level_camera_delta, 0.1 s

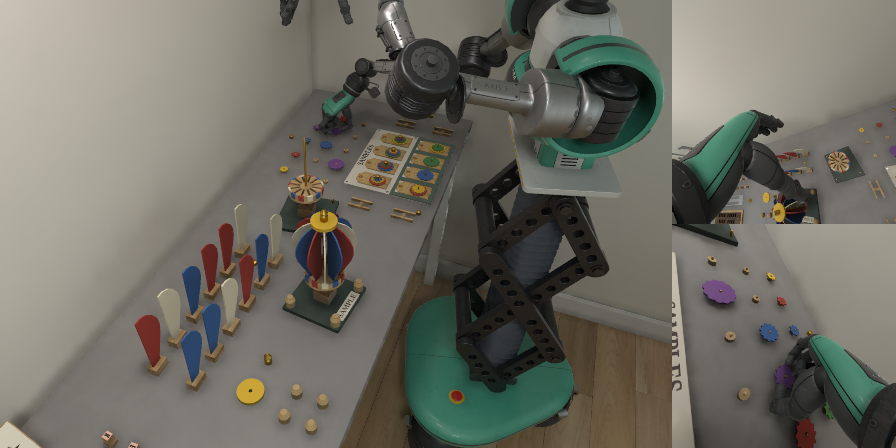R 5 970 1483, 1 100 0, -93 1 -38, 18, tips 17 23 106, 17 69 108, 6 44 72, -10 40 63, -22 40 57. L -32 433 1072, 0 100 0, 99 0 -11, 96, tips 15 12 123, 21 -106 124, 4 -106 125, -13 -107 122, -28 -104 102. Base. Camera 975, 0 68 74, 100 0 0

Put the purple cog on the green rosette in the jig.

R500499500500500500485t500505499i501493498m500500497r500500497l501501498 L500500500 B500500500
